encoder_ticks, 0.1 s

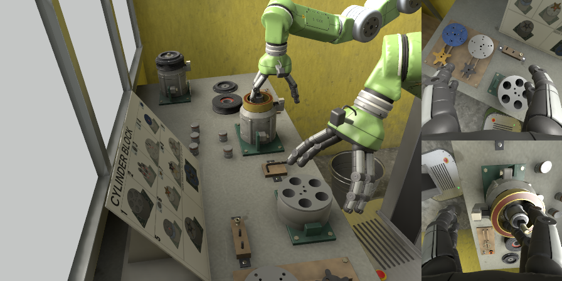R joints -8 -19 76 53 122 142 145, 487 -152 144, 3 -5 -100, 97 -22 4, 122, tips 19 -73 147, 18 64 149, -18 29 147, -18 -74 147. L joints 10 -13 56 79 145 109 -122, 590 289 200, 54 9 -84, 21 -98 3, 126, tips 18 74 147, 18 -74 147, -18 -74 147, -18 74 147. Torso joints 771. Base. Camera 899 689 637, -19 -80 -57, -96 29 -8
1955,1835,2918,2655,3431,3663,3693,122,19,-73,147,18,64,149,-18,29,147,-18,-74,147,2165,1904,2689,2947,3701,3286,656,126,18,74,147,18,-74,147,-18,-74,147,-18,74,147,771,0,0,2048

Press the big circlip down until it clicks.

1957,1848,2914,2640,3431,3668,3685,126,19,-74,147,18,74,142,-18,53,147,-18,-74,147,2165,1906,2690,2944,3700,3288,655,126,18,74,147,18,-74,147,-18,-74,147,-18,74,147,770,0,0,2048
